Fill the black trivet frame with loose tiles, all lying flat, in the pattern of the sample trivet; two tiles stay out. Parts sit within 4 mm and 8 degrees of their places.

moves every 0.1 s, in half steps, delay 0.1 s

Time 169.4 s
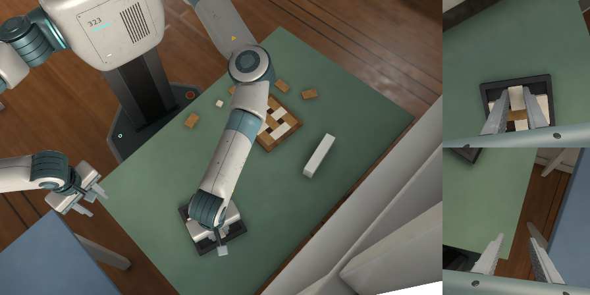C565 R389747323500600500437500422051e305672321 L474766305500600500411500454029e501682385

L500504506500500500500e493500496
L498502506
L499506504
L501508502
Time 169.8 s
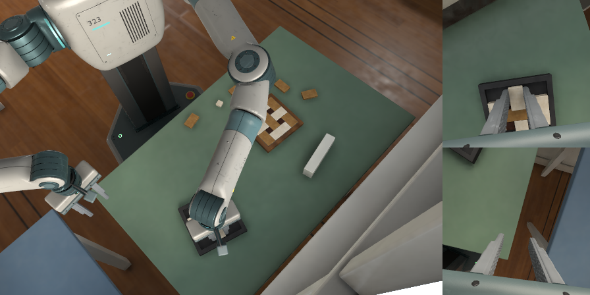C565 R389747323500600500437500422051e305672321 L474767306500600500411500454029e501682385

L501510502
L501508502
hold
hold
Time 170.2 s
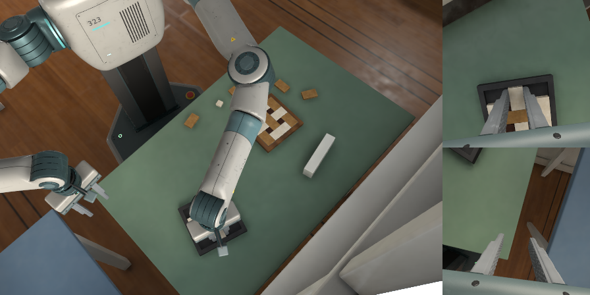C565 R389747323500600500437500422051e305672321 L474769306500600500411500454029e501683385

hold
L499498502500500500517
hold
hold
L501498504
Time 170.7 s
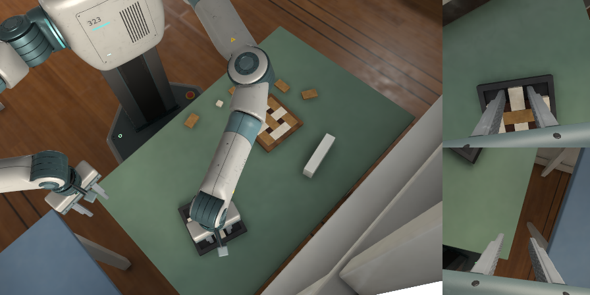C565 R389747323500600500437500422051e305672321 L474769306500600500411500454046e500683385

L501490504
L501476504
L507460519
L518448545500498500500
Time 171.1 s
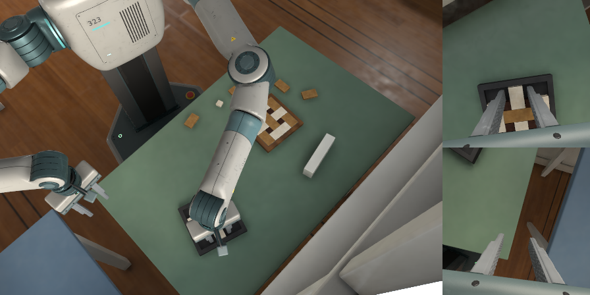C565 R389747323500600500437500422051e305672321 L474767306500600500411500454046e501683385

L533450579500494500500e583452550
L546460610500492500500
L555476631500492500500
L558488641501492502500
